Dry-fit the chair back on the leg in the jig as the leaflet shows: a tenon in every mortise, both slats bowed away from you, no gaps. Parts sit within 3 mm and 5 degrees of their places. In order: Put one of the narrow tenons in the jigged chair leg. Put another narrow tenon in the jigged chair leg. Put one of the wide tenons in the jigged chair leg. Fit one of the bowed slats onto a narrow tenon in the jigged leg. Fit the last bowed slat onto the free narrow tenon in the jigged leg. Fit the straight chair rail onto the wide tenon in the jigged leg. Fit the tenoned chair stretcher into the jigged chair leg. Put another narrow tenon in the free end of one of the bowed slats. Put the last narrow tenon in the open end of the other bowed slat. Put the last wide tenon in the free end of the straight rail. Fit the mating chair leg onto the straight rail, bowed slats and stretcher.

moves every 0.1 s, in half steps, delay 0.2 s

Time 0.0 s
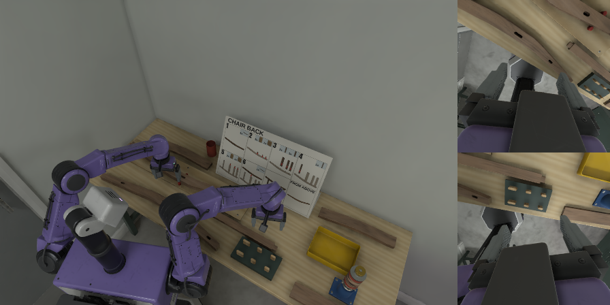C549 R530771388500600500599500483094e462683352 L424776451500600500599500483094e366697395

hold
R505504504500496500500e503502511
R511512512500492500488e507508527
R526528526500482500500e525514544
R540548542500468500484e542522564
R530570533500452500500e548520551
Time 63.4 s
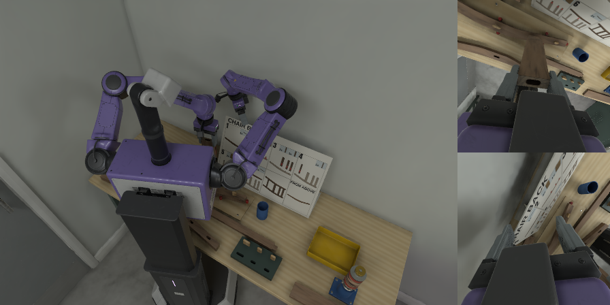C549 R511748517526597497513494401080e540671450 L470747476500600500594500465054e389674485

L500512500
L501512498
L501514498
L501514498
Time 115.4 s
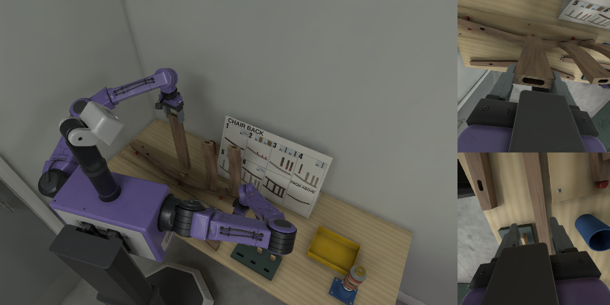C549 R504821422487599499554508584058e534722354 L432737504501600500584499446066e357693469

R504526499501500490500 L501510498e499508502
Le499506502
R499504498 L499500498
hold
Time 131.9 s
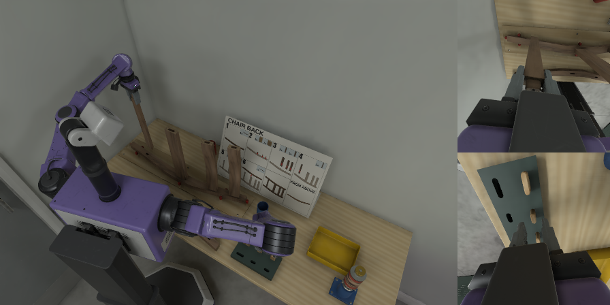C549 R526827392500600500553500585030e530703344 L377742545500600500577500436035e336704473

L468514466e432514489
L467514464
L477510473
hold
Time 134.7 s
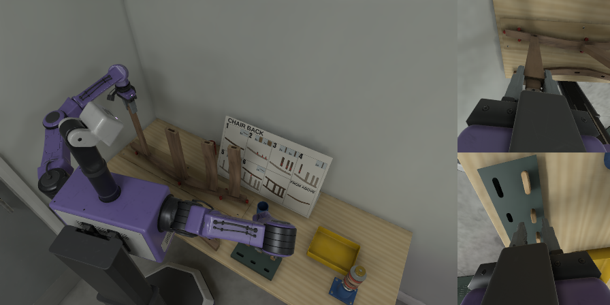C549 R526827392500600500553500585030e530703344 L371751538500600500577500436035e323709471

hold
hold
hold
hold
hold
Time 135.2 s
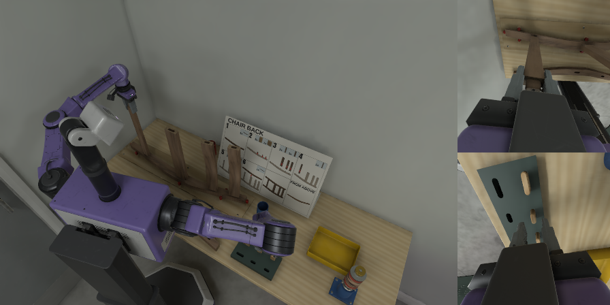C549 R526827392500600500553500585030e530703344 L371751539500600500577500436035e323709471

R500518500
R498534499 L499502502500500500523
R499544498
R499542498
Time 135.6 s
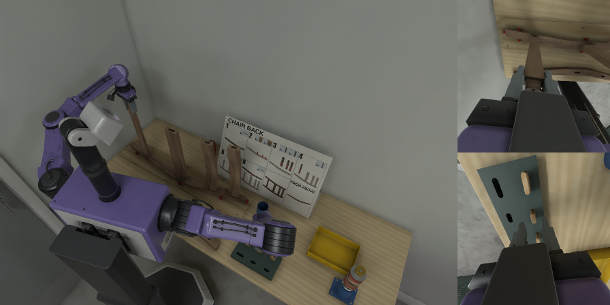C549 R526827392500600500553500585030e530703344 L371751538500600500577500436035e323709471

R501538498501500498500
R500534500 L498496499
R500524500 L498478499
R500512500500500500470 L500458500
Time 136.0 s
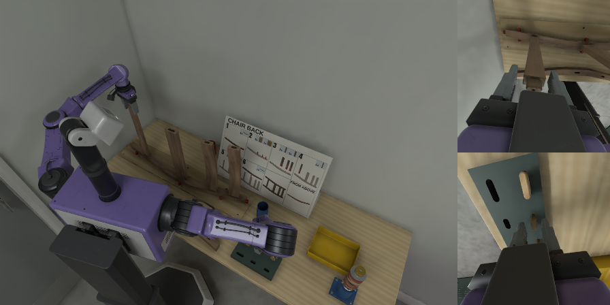C549 R526835392500600500553500585030e532711346 L371751539500600500577500436058e323709471

L501440498
L501434498
R500500500 L501434498
L500444500
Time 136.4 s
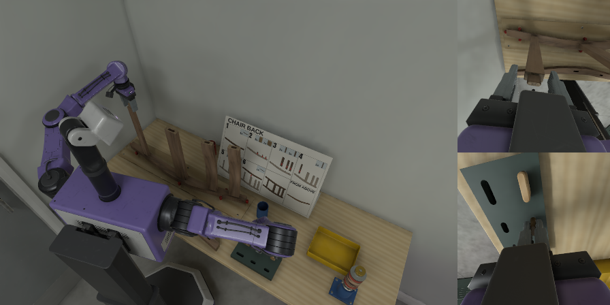C549 R526838392500600500553500585009e532712346 L371744539500600500577500437058e324704471

L500462500e512488501
hold
hold
hold
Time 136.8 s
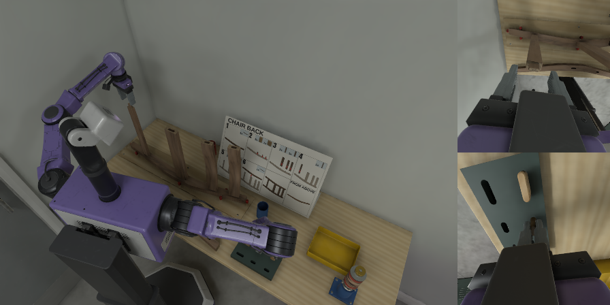C549 R526838392500600500553500585009e532712347 L371735538500600500577500436058e326701470

hold
hold
R500492500
R500482500
R500462500
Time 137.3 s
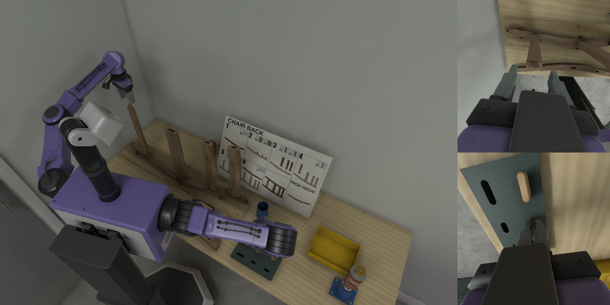C549 R526838392500600500553500585009e532712347 L371735538500600500577500437058e326701471

R498442501
R496410507e481428480
R493380517e470412473
R487362530e464410473
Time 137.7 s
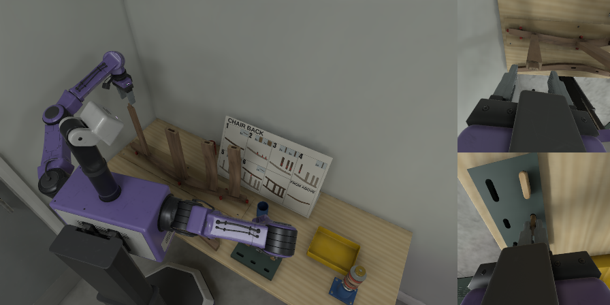C549 R526832392500600500553500585009e531708345 L371735538500600500577500436058e326701471

R481356545e460422472
R475358557498500501500e467442478
R470362568e474462482
R468368576498496501500e487480494
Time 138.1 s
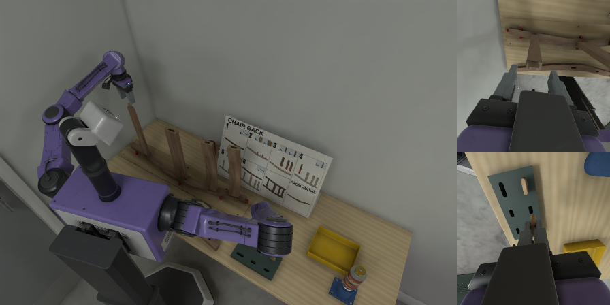C549 R525810396501600500553499585009e525693340 L371735538500600500577500437058e326701471

R467374580499494502500e501508496
R465376586499492502500e521546500
R464378590499492502500e539586515
R466378592499492502500e552614544
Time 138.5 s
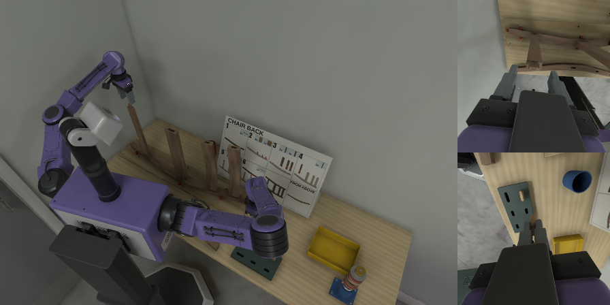C549 R520787409501600499552500586009e522688338 L371735538500600500577500437058e326701471

R465378594499492502500e557626576
R465380596499490502500e554628611
R462382597498490501500e543614643 Le500502500
R462384599498490501500e525578661 Le500502500
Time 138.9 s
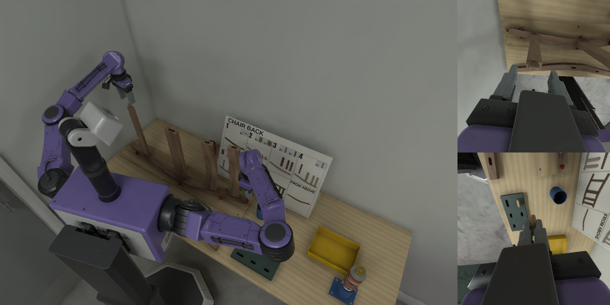C549 R513763426500600499547501588009e532710347 L371735538500600500577500436058e326701471

R459382603498490501500e510522665 Le500500500
R456382606500490500500e494468652 Le500500500
R455384608500490500500e483432634
R456394610501490498500e467406624
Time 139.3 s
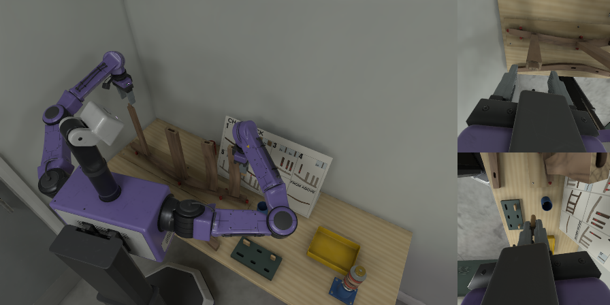C549 R507744443499600497541503591009e535717374 L371735538500600500577500436058e326701471

R459412609501492498500e457402606
R467464595501494498500e463438581
R475516572502496501500e477484554
R486544544502496501500
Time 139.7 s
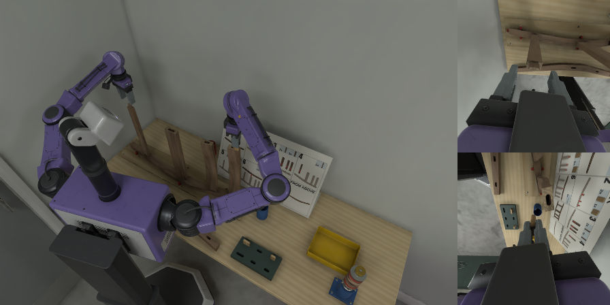C549 R500728459499600496536504593009e531706390 L371735538500600500577500437058e326702471

R495540519
R500522506
hold
R498502499
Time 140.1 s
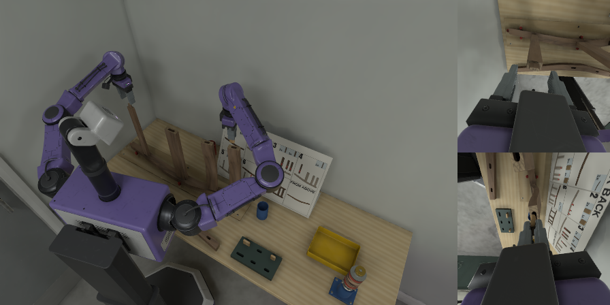C549 R497732469499600497534503594009e528704397 L371735539500600500577500437058e326702471

hold
hold
hold
R509514496
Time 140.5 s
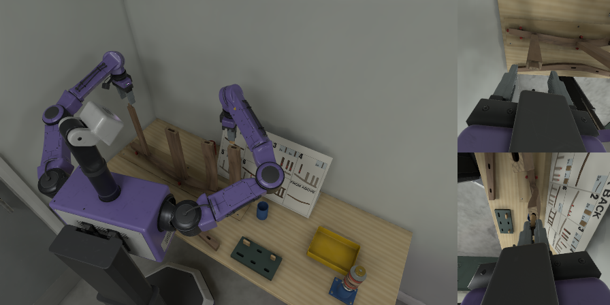C549 R497732469499600497534503594009e528705397 L371735538500600500577500436058e326702471

R514524494
R512524493
R507514496
hold
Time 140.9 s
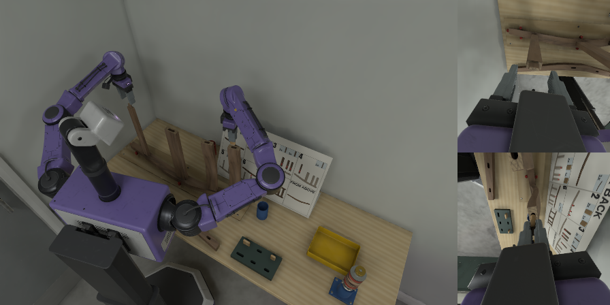C549 R498734468499600497534503594009e529706396 L371735538500600500577500436058e326702471

hold
hold
hold
R499500498
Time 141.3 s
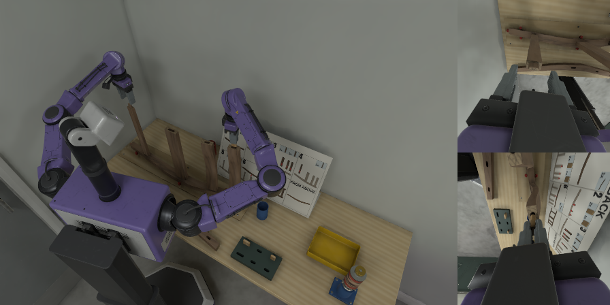C549 R499736468499600497534503594009e529707395 L371735538500600500577500436058e326702471

R499502498
R499508498
R500512500
R500514500
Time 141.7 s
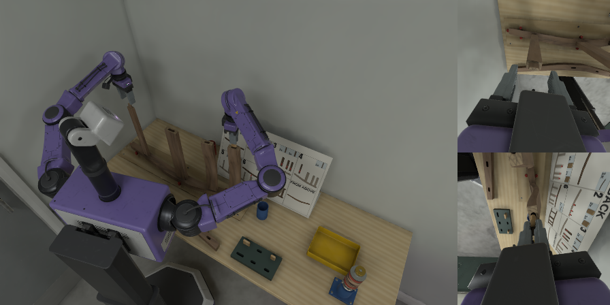C549 R499736468499600497534503594009e529707395 L371735538500600500577500436058e326702471

R500514500
R500512500
R500512500
R501512498
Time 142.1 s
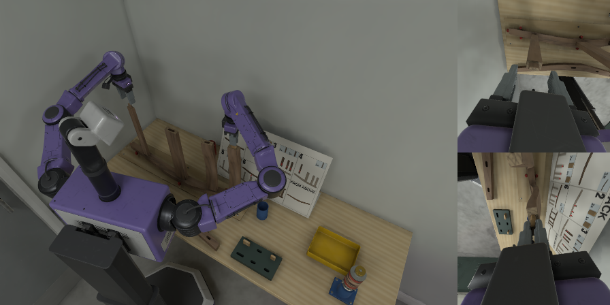C549 R499739468499600497534503594009e529708395 L371735538500600500577500436058e326702471

R501514498
R498514499
R498514499
R500514500
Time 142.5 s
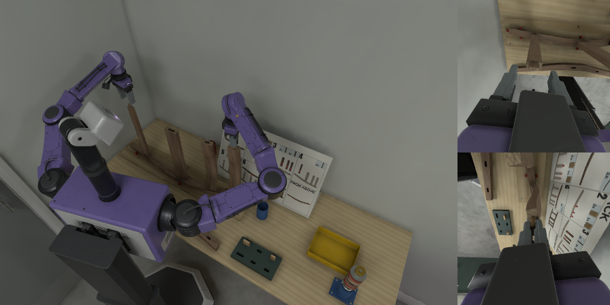C549 R499741467499600497534503594009e530709394 L371735538500600500577500436058e326702471

R500512500
R501512498
R501512498
R500514500
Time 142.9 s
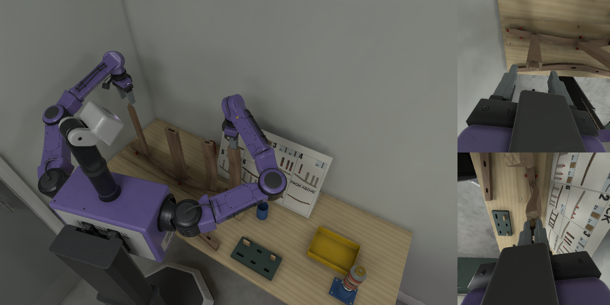C549 R499744467499600497534503594009e530710394 L371735538500600500577500436058e326702471

R500512500
R500514500
hold
R503502503
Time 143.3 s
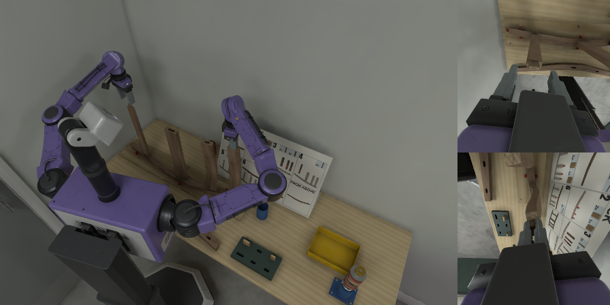C549 R499744467499600498534502594009e530711394 L371735538500600500577500436058e326702471

hold
R501502502
hold
hold
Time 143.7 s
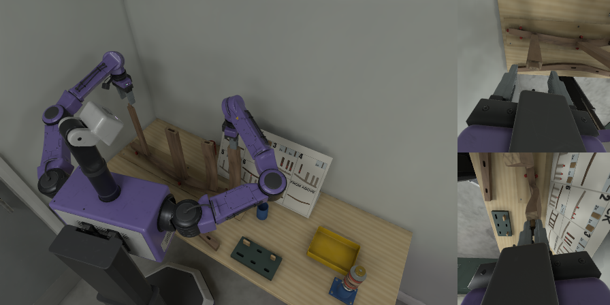C549 R499744468499600497534503594009e530711394 L371735539500600500577500437058e326702471

hold
hold
R500502500500500500519
hold
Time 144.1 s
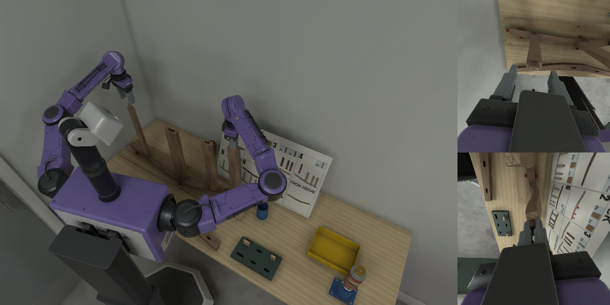C549 R499744467499600497534503594009e530711394 L371735538500600500577500437058e326702471

hold
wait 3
R500498500
R500492500
R500482500
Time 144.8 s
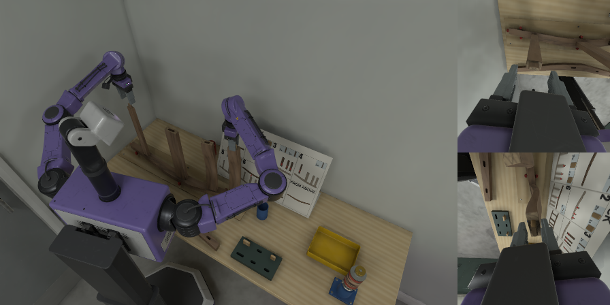C549 R499744467499600497534503594028e530711394 L371735538500600500577500436058e326702471

R499462502
R503444497
R513422475
R527420447
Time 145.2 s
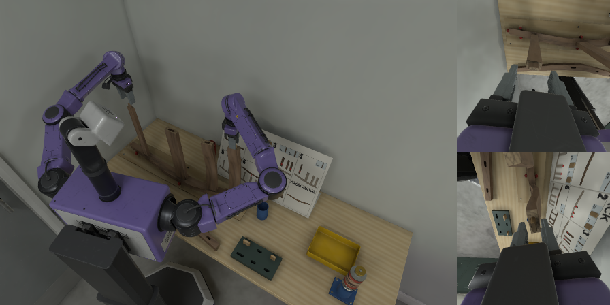C549 R499740468499600497534503594028e530709394 L371735538500600500577500436058e326702471

R540460416
R551518394
R556568383
R558592383500502500500
